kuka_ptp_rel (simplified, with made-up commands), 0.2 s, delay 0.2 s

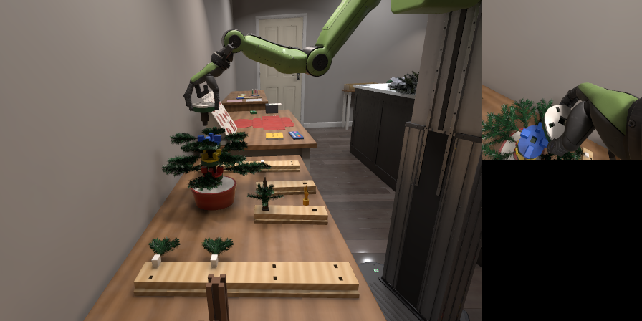R joints 30 8 79 -73 20, 651 -238 1061, 3 8 -100, 94 -35 0, 67, tips 15 5 124, 24 86 126, 6 88 125, -10 43 56. Torso joints 916. Base. Camera 741 652 1170, -21 -92 -32, -97 24 -5

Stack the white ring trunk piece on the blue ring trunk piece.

PTP_REL {A1 -0.90, A2 -1.11, A3 0.71, A4 0.07, A5 -0.18}
GRIP(52.1)
